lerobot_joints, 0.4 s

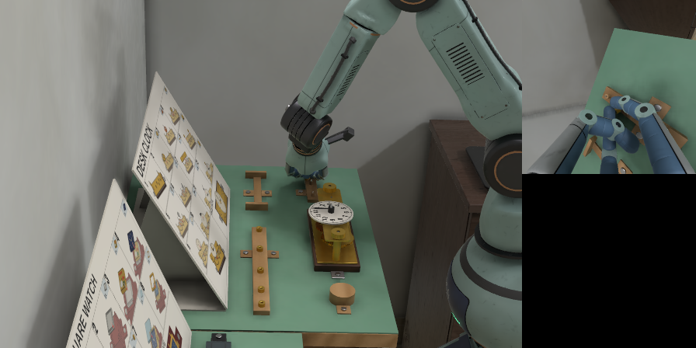R joints 16 19 127 -70 42 -35, 309 -273 830, -11 -66 -74, 13 73 -67, 15, tips 0 27 97, 8 6 147, -8 5 146. Torso joints 166. Base. Camera 470 1387 1687, -3 -89 -46, -100 2 4
{"j1.pos": 16.3, "j2.pos": 18.8, "j3.pos": 127.2, "j4.pos": -69.6, "j5.pos": 41.8, "j6.pos": -34.6, "grip.pos": 10, "thumb_x.pos": 0.0, "thumb_y.pos": 26.5, "thumb_z.pos": 97.3, "index_x.pos": 8.0, "index_y.pos": 5.9, "index_z.pos": 147.5, "middle_x.pos": -8.1, "middle_y.pos": 5.4, "middle_z.pos": 146.3, "t1.pos": 166.0, "forward.pos": 0.0, "left.pos": 0.0, "turn_left.pos": 0.0}

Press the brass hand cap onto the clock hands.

{"j1.pos": 16.4, "j2.pos": 16.2, "j3.pos": 127.1, "j4.pos": -66.8, "j5.pos": 42.8, "j6.pos": -38.6, "grip.pos": 9, "thumb_x.pos": 0.0, "thumb_y.pos": 27.9, "thumb_z.pos": 99.2, "index_x.pos": 7.8, "index_y.pos": 6.5, "index_z.pos": 147.8, "middle_x.pos": -7.1, "middle_y.pos": 3.4, "middle_z.pos": 147.3, "t1.pos": 166.0, "forward.pos": 0.1, "left.pos": 0.1, "turn_left.pos": 0.0}
